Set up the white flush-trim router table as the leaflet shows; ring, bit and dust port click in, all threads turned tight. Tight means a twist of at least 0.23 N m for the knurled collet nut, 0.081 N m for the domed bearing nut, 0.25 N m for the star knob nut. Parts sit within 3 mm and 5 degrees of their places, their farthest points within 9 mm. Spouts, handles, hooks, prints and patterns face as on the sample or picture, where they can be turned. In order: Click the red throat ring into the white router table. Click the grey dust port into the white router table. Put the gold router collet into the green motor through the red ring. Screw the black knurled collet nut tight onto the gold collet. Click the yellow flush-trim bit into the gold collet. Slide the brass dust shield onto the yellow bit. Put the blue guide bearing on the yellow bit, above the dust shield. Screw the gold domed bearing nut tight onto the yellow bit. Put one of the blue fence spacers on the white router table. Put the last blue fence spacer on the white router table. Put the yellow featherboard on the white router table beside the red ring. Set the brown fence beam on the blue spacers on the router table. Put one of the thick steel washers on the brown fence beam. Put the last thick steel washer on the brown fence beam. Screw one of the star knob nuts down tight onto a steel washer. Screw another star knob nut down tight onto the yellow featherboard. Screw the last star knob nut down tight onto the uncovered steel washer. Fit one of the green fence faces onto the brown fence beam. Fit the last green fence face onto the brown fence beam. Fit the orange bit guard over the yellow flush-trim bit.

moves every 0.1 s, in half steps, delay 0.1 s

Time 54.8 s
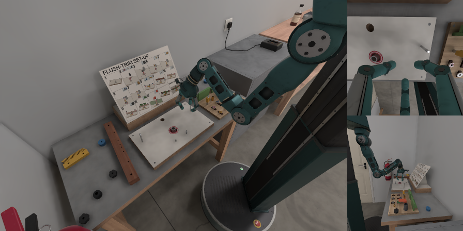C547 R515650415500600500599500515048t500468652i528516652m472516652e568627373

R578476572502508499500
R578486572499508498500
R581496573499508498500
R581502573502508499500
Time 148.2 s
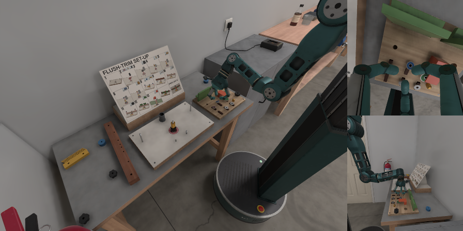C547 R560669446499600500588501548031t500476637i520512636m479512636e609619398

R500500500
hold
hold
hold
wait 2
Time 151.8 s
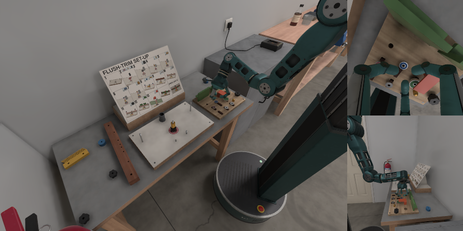C547 R560672450500600500571500570031t500476637i520512636m479512636e605618405

R501546498500490500500
R500542500
R500530500
R500514500
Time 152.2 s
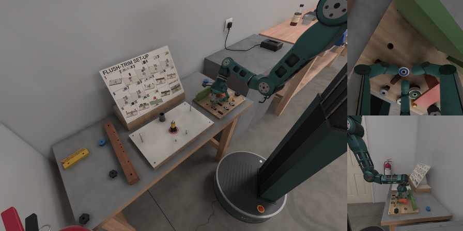C547 R560682449500600500566500575031t500476637i520512636m479512636e605617406

hold
hold
Rt500506500i496498500m504498500
hold
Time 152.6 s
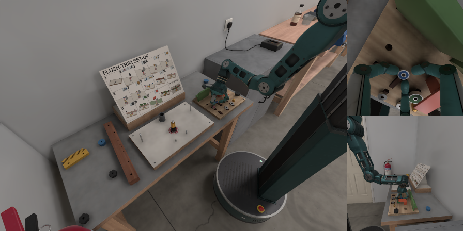C547 R560682449500600500566500575027t500479636i519511636m481511636e605617406

Ri496498500
R500502500t500503500i496498500m504498500
Rt500498500i496498500m499500500
Rt500499499i499499499m501499499
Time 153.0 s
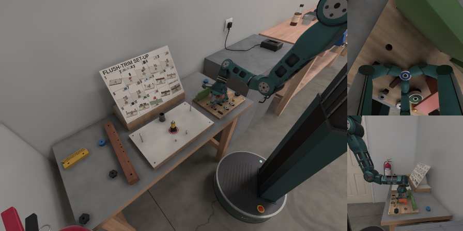C547 R560682449500600500566500575021t500482636i516509636m483510636e605617406

Rt500502498i497498497m504498497
hold
Ri497498498
hold
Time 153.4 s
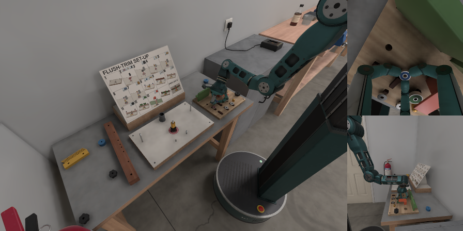C547 R560682449500600500566500575020t500482635i515509635m483510635e605617406

hold
R500484500
R498464499
R492446494
R482436485498504499500
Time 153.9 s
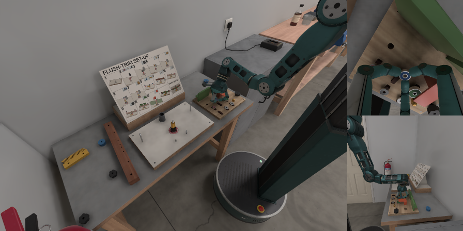C547 R559674449500600500567500575020t500482635i515509635m483510635e605618405

R457440467498510499500
R436452449500516500500
R422462437500520500500
R420464436500520500500
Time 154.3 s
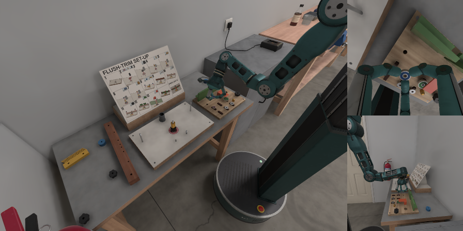C547 R546664438501600500575500566020t500482635i515509635m483510635e603618401

R419462435500520500500
R420462436499520502500
R420464436499520502500
R420466436499522502500
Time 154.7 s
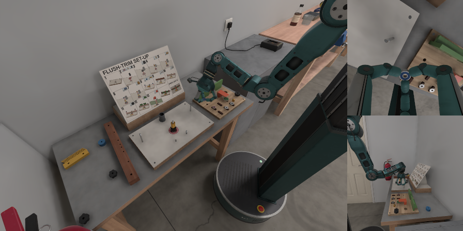C547 R529656424501600500584499554020t500482635i515509635m483510635e597617399

R419468435499520502500
R417476434500520500500
R416488432500520500500
R416498432500520503500
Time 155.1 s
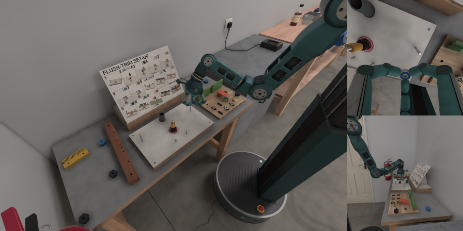C547 R511652410501600500591499541020t500482635i515509635m483510635e587615396

R416502432500520503500
R417504434499522502500
R423504436499520502500
R431506442500518500500
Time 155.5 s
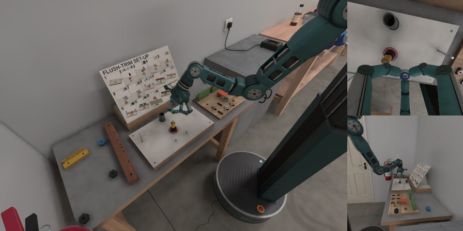C547 R494653396501600500596500527020t500482635i515509635m483510635e576610392

R454514462502512501500
R474520481
R492516494499502502500
hold
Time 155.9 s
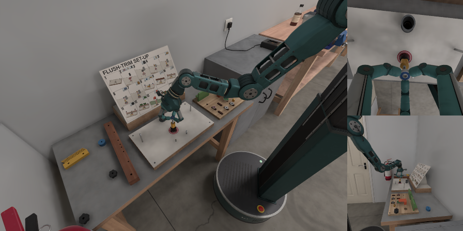C547 R489656392500600500597500523020t500482635i515509635m483510635e571608390

hold
hold
hold
R499510502m504499499
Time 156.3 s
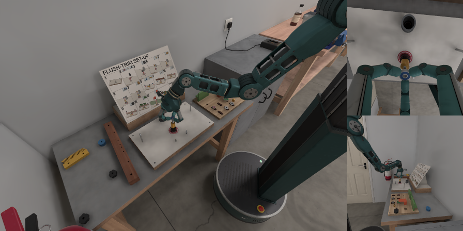C547 R489656392500600500597500523020t500482635i515509635m483510635e571608390

R499518502502500501500
R500520500
R500516500
R500510500
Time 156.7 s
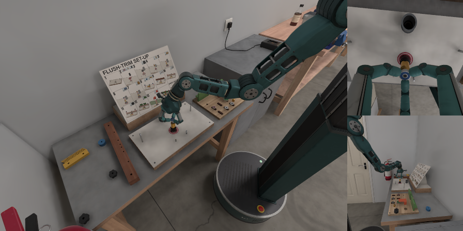C547 R489659392499600500597500523020t500482635i516509635m484509635e572608390

hold
hold
R500510500m504499499
R502516501m504499499
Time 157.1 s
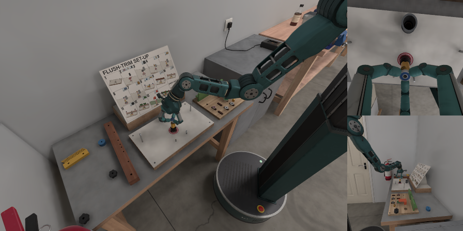C547 R489660392499600500597501523020t500482635i515509635m484509635e572608390

R503520500m503500499
R503524500i498499500m502500500
Rt500501500i499500500m501500501
Rt500499500i500500501m500500501
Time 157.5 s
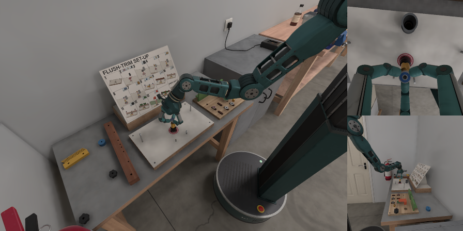C547 R489663392499600500597501523019t500482635i515509635m485509635e572608390

Rt500499500i502501500m498501500
Rt500497500m497502500
Rt500496500i504502500m497502500
Rt500497501i503502501m497502501
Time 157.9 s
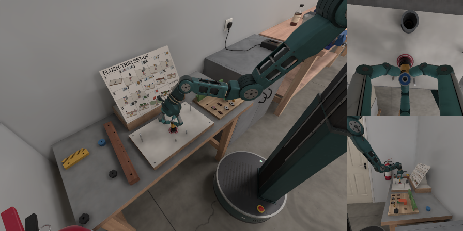C547 R489663392499600500597500523026t500478635i518510635m482511635e572608390

Rt500498501i503502501
Ri502501501m498501501
Rt500499501
hold
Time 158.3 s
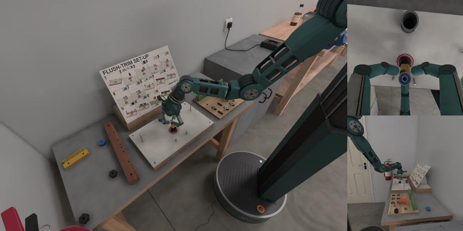C547 R489663392500600500597500523030t500477637i520512636m480512636e572608390

hold
Rm500500501
Rt500502500i498499501m502499501
Rt500503498i498499499m502499499
R500498500t500504498i496498498m504498498
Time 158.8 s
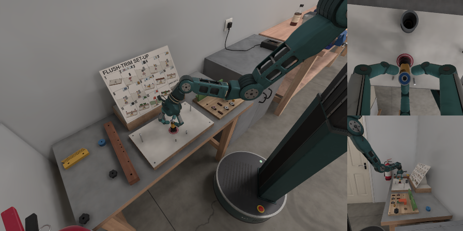C547 R489663392500600500597500523028t500478636i519511636m481511636e572608389

Rt500501499i499499499m501499499
Rt500501500i497498499m503498499
Rt500499501i501501501m499501501
hold
